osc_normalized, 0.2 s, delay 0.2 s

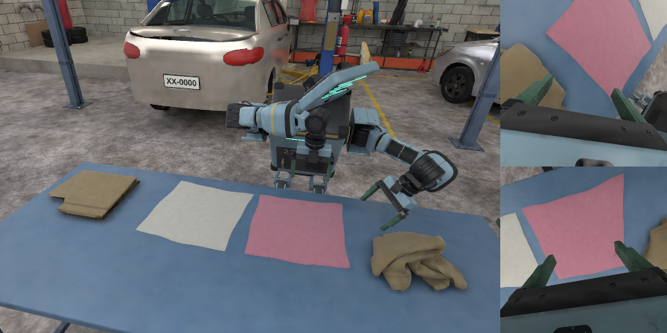R 490 32 1018, 0 0 -100, 0 100 0, 110. L 562 253 953, 0 -53 -85, -82 -49 30, 110. Base. Camera 1420 2 1588, -84 -17 -51, -21 98 2

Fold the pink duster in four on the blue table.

[0.000, 0.000, 0.000, 0.000, 0.000, 0.000, -1.00, 0.028, -0.077, 0.051, 0.133, -0.066, -0.189, -1.00, 0.000, 0.000, 0.000]
